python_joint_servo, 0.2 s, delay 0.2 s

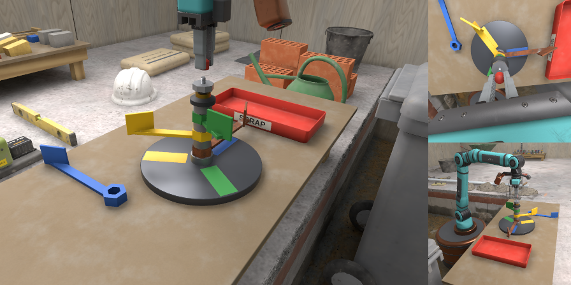R joints 12 10 83 0 86 155, 747 -152 448, 0 0 -100, 21 -98 0, 19. Base. Camera 346 300 618, 55 -67 -50, -76 -65 3
arm.servo_j([0.218, 0.177, 1.453, -0.002, 1.507, 2.711])
arm.gripper.move(0.019)
base.move(0.000, 0.000, 0.000)

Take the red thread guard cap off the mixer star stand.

arm.servo_j([0.310, 0.120, 1.585, -0.001, 1.434, 2.619])
arm.gripper.move(0.000)
